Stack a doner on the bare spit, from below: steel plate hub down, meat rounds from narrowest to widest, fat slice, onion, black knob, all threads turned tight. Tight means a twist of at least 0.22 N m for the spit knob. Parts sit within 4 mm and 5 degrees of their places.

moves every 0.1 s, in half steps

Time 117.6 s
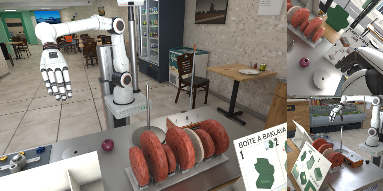C523 R405569444501600500547500412136t521485675i530648677m506649678r482650673l460647646e456501546

hold
hold
Ri501500500m501500500r500485502l500497502
Ri503500500m502500500r501441491l502469509
Rm503500500r502417458l509424494
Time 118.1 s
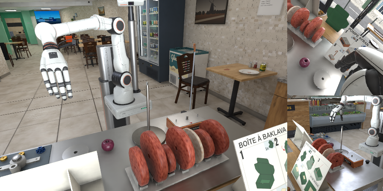C523 R405569444501600500547500412136t521485675i532648677m507649678r483604669l462623654e456501546

Ri502501500r503433425l510416454
Rr502472437l506449436
Rr501496469l501488453
R502500500r501500493l500502480
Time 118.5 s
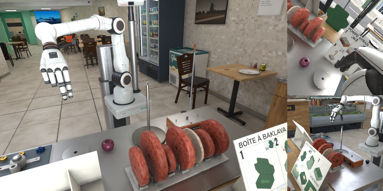C523 R405569444501600500547500412136t521484675i533648677m509649678r485557596l469554590e456501546

Rr500500497l501500495
R503510490502498498500r500500498l501500497
R508528475505498493500l501501498
R512548455508496489500
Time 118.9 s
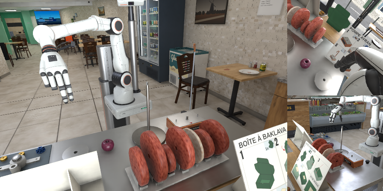C523 R407574440504600503548500412136t521484675i533648677m509649678r486557594l470555585e453502543

R516562442508494485500
R519568436508492483500
R521572434508492483500
R521572434508494483500
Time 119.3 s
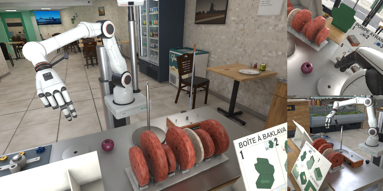C523 R412589427516598512553501415136t521484675i533648677m509649678r486557594l470555585e442505528

R521572434508494483500
R521572434508494483500
R521572434508494483500
R521574438506494485500
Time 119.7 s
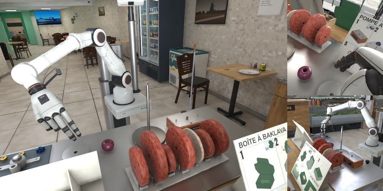C523 R417604413527594521558502419136t521484675i533648677m509649678r486557594l470555585e432515509

R518578446506494487500
R513572461503496490500
R507558481
R503534496
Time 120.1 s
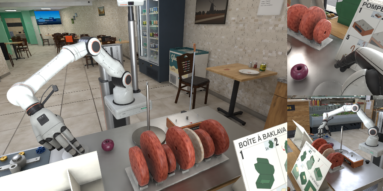C523 R419619406532591526560501420136t521484675i533648677m509649678r486557594l470555585e426525496

R502512502498502500500
hold
R500498502498500500500
R500498502
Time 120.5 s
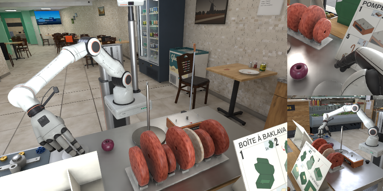C523 R419620406533591525560500420136t521484675i533648677m509649678r486557594l470555585e426526496

hold
R498508502
R496526501
R494542501
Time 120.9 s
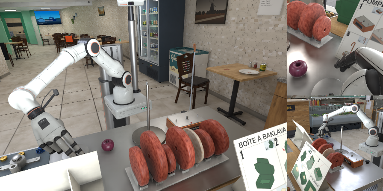C523 R418624406533591525560500420136t521484675i533648677m509649678r486557594l470555585e425527495

R498550502
R500548502
R502536502
R502522502
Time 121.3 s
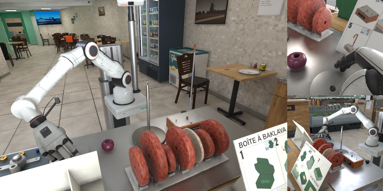C523 R418632406533591525560500420136t521484675i533648677m509649678r486557594l470555585e423530492

hold
hold
Ri501499500m499499500
Rt500505501i501495500m499495500
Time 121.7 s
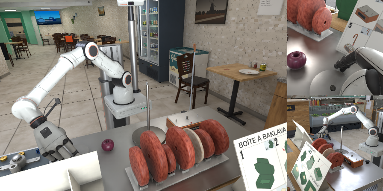C523 R418633406533591524560499420136t521484675i533644678m509649678r486557594l470555585e423531492

Ri500496500
Rt500505501m500494500
Rt500507501i500504498m500493501
Ri501505498m500493501
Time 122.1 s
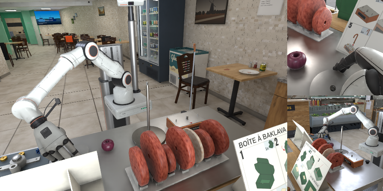C523 R418633406533591524560499420125t522493677i533636681m510644677r486557594l470555585e423531492

Rt500505500i501505498m499494501
Rt500503499i501506497m499494500
Rt500503499i500511497
Rt500504500m499494500
Rt500506501m499494501
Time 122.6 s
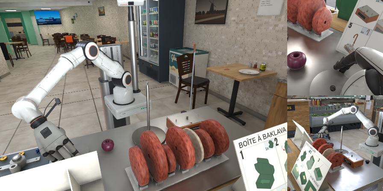C523 R418633406533591524560499420122t522499676i533645678m510639677r486557594l470555585e423531492

Rt500506500m499494500
Rt500501500m499494501
Rt500499500m499494500
Rm499494501
hold
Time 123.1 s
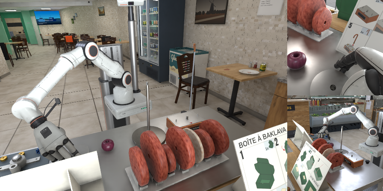C523 R418633406533591524560499420118t521500677i533647678m509633678r486557594l470555585e423530492

Rm500494500
hold
Rm500495500
Rt500504501i500498501m499498501l500500499
Rt500511501i500495502m499495501r500501497l500500497
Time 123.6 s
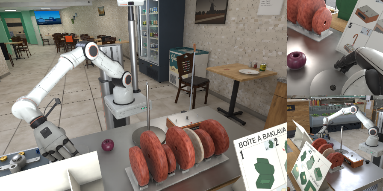C523 R418633406533591524560499420115t522502677i533645678m510630678r486557594l470555585e423531492

Rt500517501i500492502m499492500r500500496l501500496
Rt500517500i500493502m499490499r500500496l501501496
Ri500497501m499488499r500500496l501501496
Rr500500496l501501496
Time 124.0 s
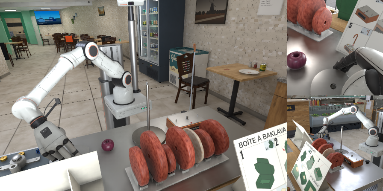C523 R418633406533591524560499420107t521507677i534640680m509630677r486557588l470556579e423531492

Rt501514500i499495501m499487500r500501496l501501497
Rr500501496l500501497
hold
R500488502m500488500r500501496l500501497
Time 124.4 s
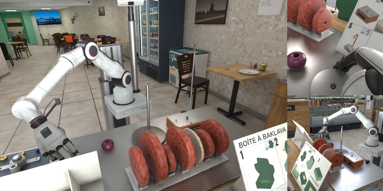C523 R418633406533591524560499420106t521507677i533639680m509629677r486558583l469558576e423531492

R500466502
R504436503t501515500i499493501r499501497l500501497
R508410503t502516500i499491501r499502498l500501498
R519398507502496500500t502514499i499490500m501495499
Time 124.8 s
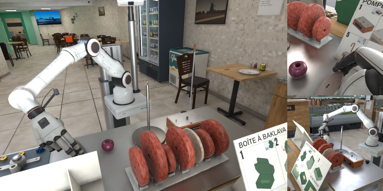C523 R419619406532592524560500420082t522521677i533631681m509618677r486559580l469559572e425526495

R535398513502490500500t501511498i500493498m500492499r500502499
R554406518502486498500t500510498i501494498m500491499
R567420523505482497500t500510499i501493499m500491500
R573432524506480497500t499495501i501504499m500500501r500497515l501496513
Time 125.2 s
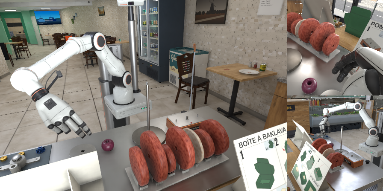C523 R431600410530591529568500427060t522533675i533622679m509607677r486560580l469559573e432519501

R548458515t499498501i500500499m500497501
R517486506i500497499m500497501
Ri500495500
R500498502500500500500t500502500i500494500m500496500
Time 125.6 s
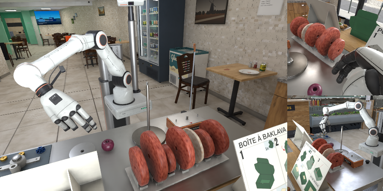C523 R435597411529590531571501429061t521530676i533621678m509605678r486558594l469555585e434518502

Ri500494500m500495500
Ri500495500m500495500
Rt500502500i500495500m500496500
Ri500495500m500495500
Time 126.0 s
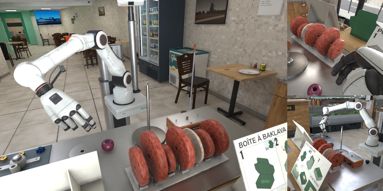C523 R435596411529591531571501429053t521532676i533614678m509599678r486558594l469555585e435518502

Rt500502500i500495500m500495500
R502498502t500502500i500495500m500495500
Rt500502500i500495500m500495500
Rt500503500i500495500m500495500
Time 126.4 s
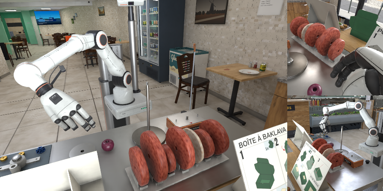C523 R435596411529591531571501429045t522534676i533608678m509593678r486558594l469555585e435518502

Ri500496500m500495500
Rt500503500i500496500m500495500
Rt500503500i500496500m500495500
Rt500503500i500496500m500495500
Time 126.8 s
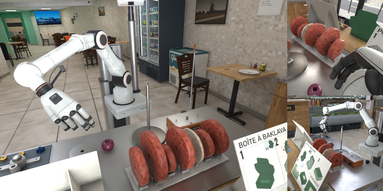C523 R435596411529591531571501429036t522537676i533602678m509586678r486558594l469555585e435518502

Rt500503500i500496500m500495500
Rt500503500i500496500m500495500
Rt500504500i500496500m500495500
Rt500504500i500496500m500495500
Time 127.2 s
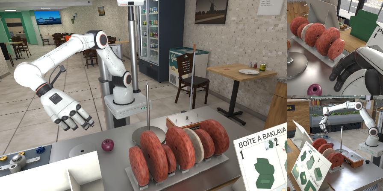C523 R435596411529591531571501429025t522542676i533597678m509579678r486558594l469555585e435518502

Rt500504500i500496500m500495500
Rt499504500i500496500m500495500
Rt499504500i500496500
Rt500504500i500496500
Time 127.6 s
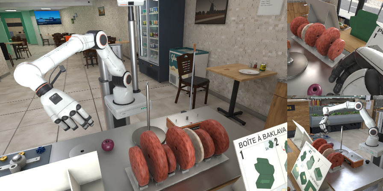C523 R435596411529591531571501429014t521547676i533591678m509573678r486558594l469555585e435518502

Rt500504500i500496500
Rt500504500i500496500
Rt500504500i500496500
Rt500504500i500496500
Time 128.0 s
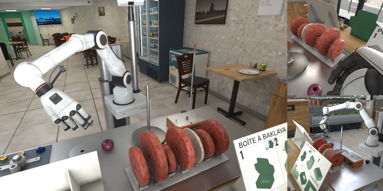C523 R435596411529591531571501429006t521552676i533586678m509573678r486558594l469555585e435518502

Rt500504500i500495500
Rt500504500i500495500
Ri501499501
Rt499489503i500514504m499493493
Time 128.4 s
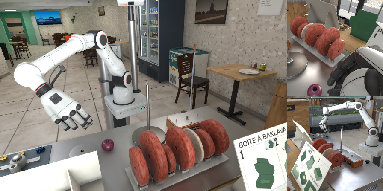C523 R435596411529591531571501429000t522556677i534582678m509573678r486558594l469555585e435518502

Rt499468505i499536505m498482470
Rt500446502i492550500m499484445
Rt502453498i489547494m501498444
Rt501464494i491529493m502505467
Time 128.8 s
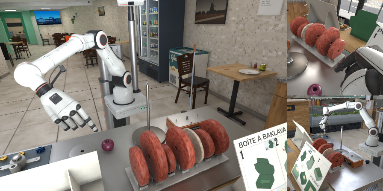C523 R435596411529591531571501429078t522500679i525641679m508558614r486558594l469555585e435518502

Rt500479495i495513496
Rm500503495
hold
hold
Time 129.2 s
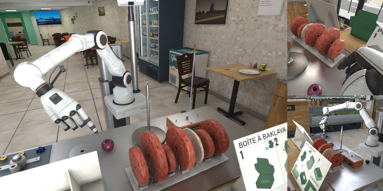C523 R435596411529591531571501429100t521484675i522649676m508562606r486558594l469555585e435518502

R492512499500504500500
R477534491498510500500
R463562487498516500500
R456580486498518498500
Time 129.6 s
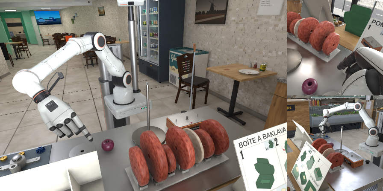C523 R429606409532591528565501424100t521484675i522649676m508562606r486558594l469555585e432520500

R465580489498516498500
R480568495498510500500
R496544501
R500518502
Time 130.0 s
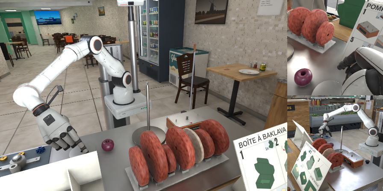C523 R425619407534590526560500420100t521484675i522648676m508562606r486558594l469555585e428524497

hold
hold
hold
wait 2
R501496504
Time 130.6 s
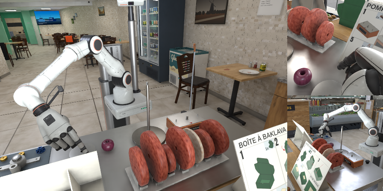C523 R425619407534591525560500420100t521484675i522649676m508562606r486558594l469555585e428524497

hold
hold
hold
R504518503
R503538505
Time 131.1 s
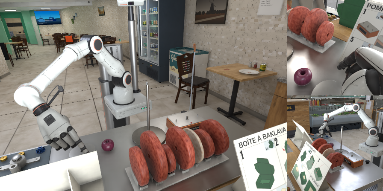C523 R425620407534591525560500420100t521484675i522649676m508562606r486558594l469555585e428524497

R503552505
R502552502
R502546502
R502534502
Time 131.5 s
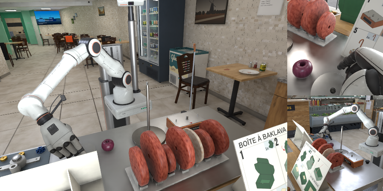C523 R426631408534590526560500420100t521484675i522648676m508562606r486558594l469555585e426527494

R502516502
hold
hold
Rt500508502i500497501
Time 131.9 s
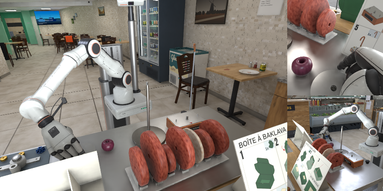C523 R426633408534591526560500420100t521484675i522648676m508562606r486558594l469555585e426528493

Rt500510502i500495502
hold
Rt500505500i500495501
Rt500503500i500497500
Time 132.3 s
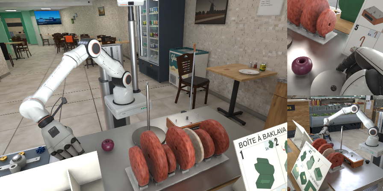C523 R426633408534591525560500420083t522495677i522638679m508562606r486558594l469555585e426528493

Rt500503499i500499499
Rt499504500i499506499
Rt499504500
Ri500503499m500500499r500500499
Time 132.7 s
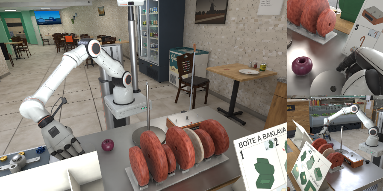C523 R426633408534591525560500420082t521499677i521642678m508562606r486558594l469555585e426528493

Rt500510501i500492502m501500496r500500497l501501497
Rt500516502i500484504m501499495r500500496l501501496
Rt500517501i500484503m500500495r500500496
Rt501516501i501486502m500500495r500500496l501501496
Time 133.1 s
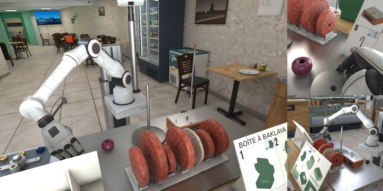C523 R426633408534591525560500420076t521502677i521636680m509562600r486558590l470556581e426527494

Rm500500496r500500496
Ri500488502m500500496r500501496l501501497
Rm500500496r500501496l500501497
Rm500500496r500501496l500501497
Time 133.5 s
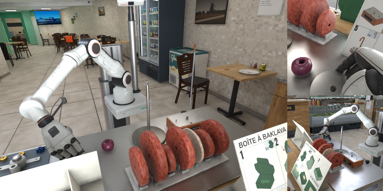C523 R426633407534591525560499420076t521501677i522634680m509562594r486558584l470558576e426527494

Rm500500496r500501496l500501497
hold
Rm500501497r499501497l500501497
hold
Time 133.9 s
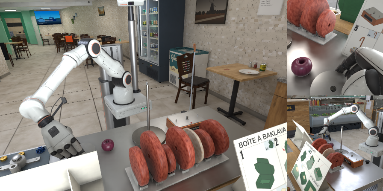C523 R426633407534591525560499420076t521501677i522634680m509562590r486559580l469559573e426527494

Rm500502498r499502498
hold
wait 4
R501480504
R501458504
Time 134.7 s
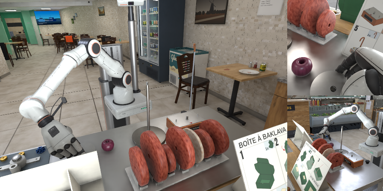C523 R426632408534591525560500420076t521501677i522633680m509564589r485561579l469560572e426527494

R504430503
R510414503500498500500i500497499
R521404507500494500500t500505499i500500498
R533406513502490500500t499489498i499522495m500499504r500499503l501499503
